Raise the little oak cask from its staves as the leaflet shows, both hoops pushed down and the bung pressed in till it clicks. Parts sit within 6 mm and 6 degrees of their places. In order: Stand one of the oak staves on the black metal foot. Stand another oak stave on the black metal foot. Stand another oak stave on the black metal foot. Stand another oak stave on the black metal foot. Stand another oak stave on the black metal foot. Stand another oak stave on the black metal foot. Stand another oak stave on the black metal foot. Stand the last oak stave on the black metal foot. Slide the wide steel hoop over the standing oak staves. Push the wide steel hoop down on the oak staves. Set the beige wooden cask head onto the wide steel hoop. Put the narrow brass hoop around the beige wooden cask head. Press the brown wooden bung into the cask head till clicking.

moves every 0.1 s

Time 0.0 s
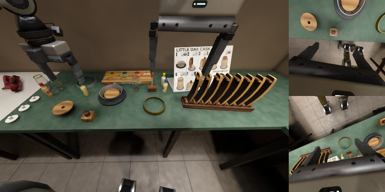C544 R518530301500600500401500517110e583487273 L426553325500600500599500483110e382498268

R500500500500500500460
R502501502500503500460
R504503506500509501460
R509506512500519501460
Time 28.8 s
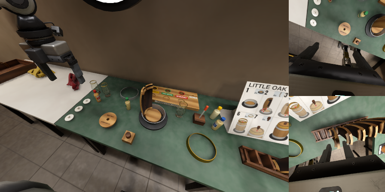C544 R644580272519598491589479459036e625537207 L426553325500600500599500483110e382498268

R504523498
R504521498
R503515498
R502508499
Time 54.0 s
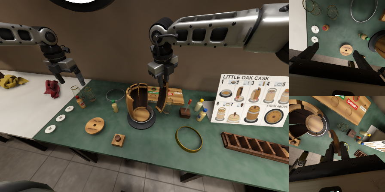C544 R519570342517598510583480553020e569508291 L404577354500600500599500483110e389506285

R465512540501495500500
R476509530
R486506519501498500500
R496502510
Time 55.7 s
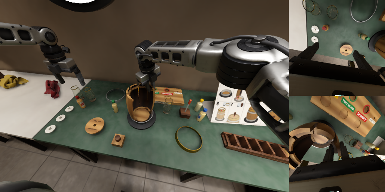C544 R508587352516598511581480555020e549522296 L404577354500600500599500483110e389506285

R500508500
hold
R500501501500500500500
hold
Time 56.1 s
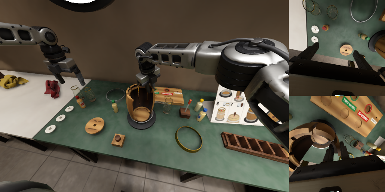C544 R508588353516598511581481556020e549523296 L404577354500600500599500483110e389506285

hold
R500501500500500500516
hold
hold
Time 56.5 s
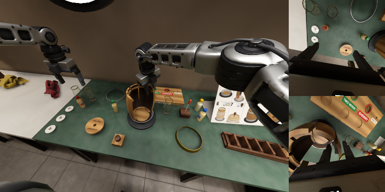C544 R508589352516598511581481556036e549524296 L404577354500600500599500483110e389506285

hold
R499495500
R498487499
R499481497
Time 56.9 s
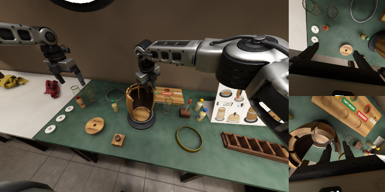C544 R507585352516598511581481556036e549522296 L404577354500600500599500483110e389506285

R501477496
R512479492500502500500
R528484487500504500500
R544489481500506500500
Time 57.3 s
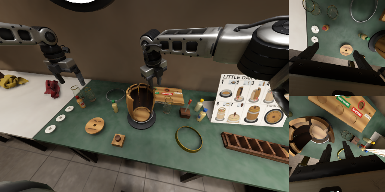C544 R515577348516598511583481552036e557516295 L404577354500600500599500483110e389506285

R555491477500507500500
R561492475500508499500e558484481
R562493475500509499500e556486475
R562495475499509500500e553492472
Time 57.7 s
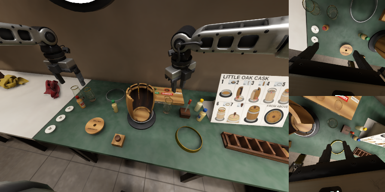C544 R541573336518598509589480541036e583509286 L404577354500600500599500483110e389506285

R562497475499509500500
R563498474499510499500
R562499474500510499500
R562500475500511500500
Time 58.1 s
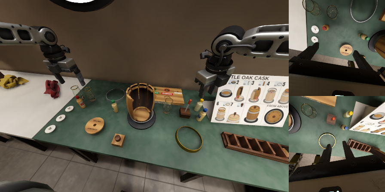C544 R569572325519598507594480528036e604509271 L404577354500600500599500483110e389506285

R562501475499511500500
R562502475499511499500e530507458
R562502476500511499500e526508457
R561501476500511499500
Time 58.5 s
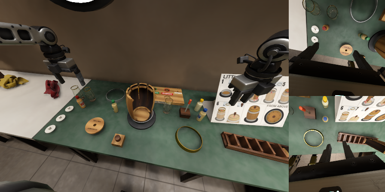C544 R596573314520598503597480512036e619513251 L404577354500600500599500483110e389506285

R562500475499512499500
R562500475499512499500
R562500476500511499500
R562501476500511499500
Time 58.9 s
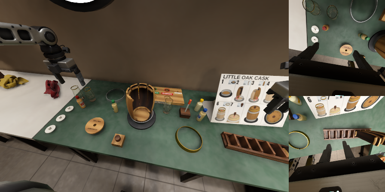C544 R623573303521598499598479494036e625520234 L404577354500600500599500483110e389506285

R562502476500511499500
R561503476500510499500
R561504476500509499500
R560504477500508499500
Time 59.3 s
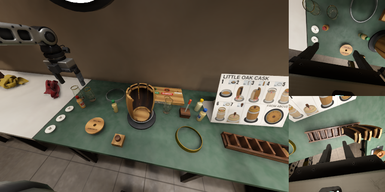C544 R650575292521598496596479480036e627526224 L404577354500600500599500483110e389506285

R556505479500507500500
R545504484500505500500
R530503490500503499500
R516501495e499496502
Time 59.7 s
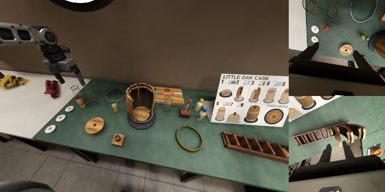C544 R667577285520598494594479473036e627528222 L404577354500600500599500483110e389506285

R506500499
R501499501500500499500
hold
hold
hold
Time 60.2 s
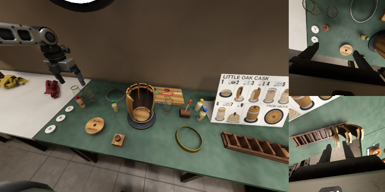C544 R668577285521598494594478473036e627527222 L404577354500600500599500483110e389506285

R501506500
R503514500
R504520499500501501500
R505523499
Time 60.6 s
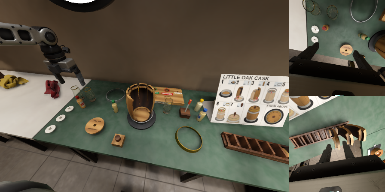C544 R669582284520598494594479473036e627527223 L404577354500600500599500483110e389506285

R504521499
R503515499
R502508500
hold
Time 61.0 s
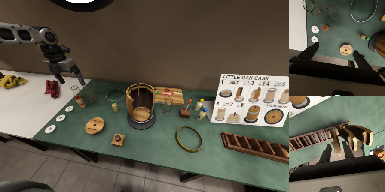C544 R671589284520598494594479473036e627528224 L404577354500600500599500483110e389506285

R500500500
R500499500500500500464
hold
R500500500
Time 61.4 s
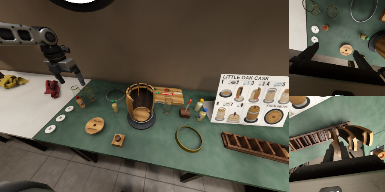C544 R671589284520598494594479473020e627528224 L404577354500600500599500483110e389506285

hold
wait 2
R500492500
R500482500
R499473500
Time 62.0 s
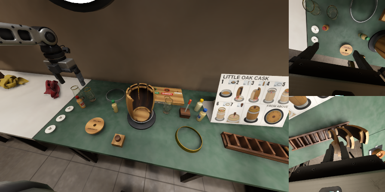C544 R671584284520598494594479473020e627528223 L404577354500600500599500483110e389506285

R496469501
R485475504500502500500
R471484507500505500500
R455489509500508500500
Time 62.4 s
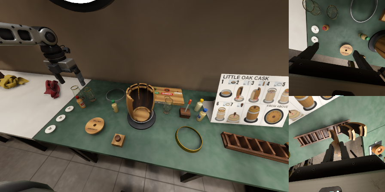C544 R662574286520598493592479468020e627527222 L404577354500600500599500483110e389506285

R443490512500511500500
R437492513500512500500e499493508
R435493514500512501500e498487514
R435493514500513501500e497485520
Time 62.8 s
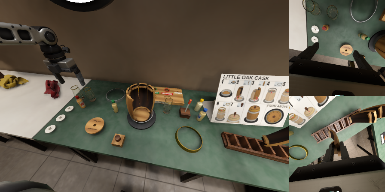C544 R634570292519598490585479452020e627523225 L404577354500600500599500483110e389505285

R434494514499513501500
R434496514499514501500
R434497514500515501500
R434498514500516500500
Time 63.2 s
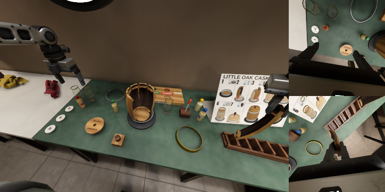C544 R606568299516598486573479435020e624517237 L404577354500600500599500483110e389505285

R434499513500518500500e484481539
R433500514500520501500e480480540
R433502513500521501500
R433504514500522501500
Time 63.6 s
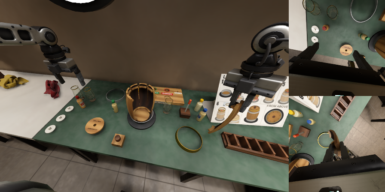C544 R577569304512598482550478416020e616509255 L404577354500600500599500483110e389506285

R433504514500522501500
R433502514500520501500
R433500515501519501500
R433499515501517501500e457491535
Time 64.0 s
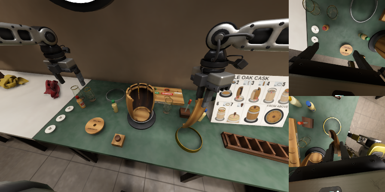C544 R548569311506598480524479405020e601506273 L404577354500600500599500483110e389506285

R433499515500516501500e453492532
R433500515500515501500
R433501516500514501500
R433502516501513501500
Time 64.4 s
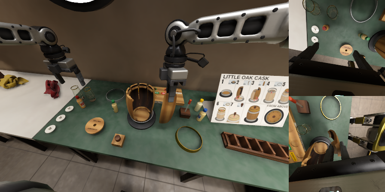C544 R520569317501598478503478402020e579504286 L404577354500600500599500483110e389506285

R434505516501513501500
R439508516500513501500
R446510514500511501500
R460508511501508500500
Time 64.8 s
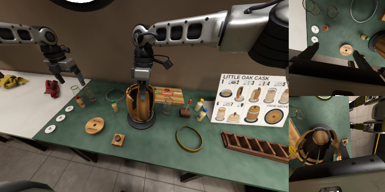C544 R495572323497598478486478403020e556508293 L404577354500600500599500483110e389506285

R476506507501505500500
R489503504
R497501502500501501500
hold
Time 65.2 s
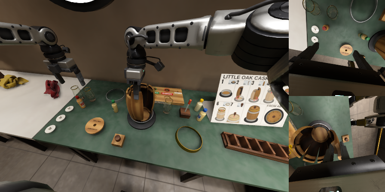C544 R490574325496598479483479404020e550510293 L404577354500600500599500483110e389506285

hold
R501507502
R501515504501499500500
R501521504
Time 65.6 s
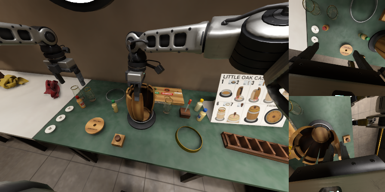C544 R491578326496598480483480404020e550512294 L404577354500600500599500483110e389506285

R501523503501499500500
R500521501501500500500
R500516500501500500500
R500512500501500500500
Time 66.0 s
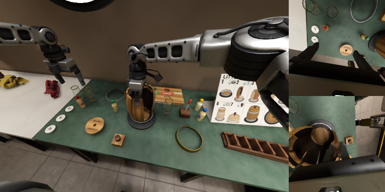C544 R491586326497598481484481403020e549516295 L404577354500600500599500483110e389506285

R500510500
R500506500
hold
hold
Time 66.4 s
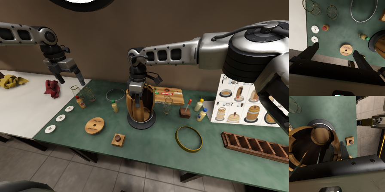C544 R491588326497598482484481403020e549517295 L404577354500600500599500483110e389506285

R500501500500500500516
hold
hold
hold
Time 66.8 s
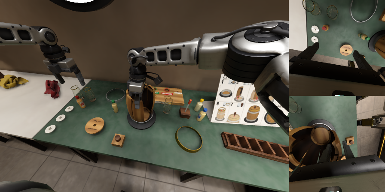C544 R491589326497598482484481403036e549517295 L404577354500600500599500483110e389506285

R500495501
R501487502
R503481503
R506478503500499500500
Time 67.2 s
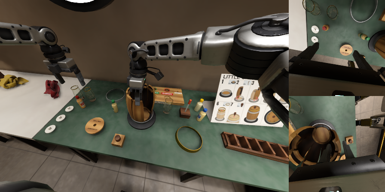C544 R492583327497598482484481403036e550515295 L404577354500600500599500483110e389506285

R517480500500497500500
R534486495500494500500
R550492490500491500500
R560494486500488500500
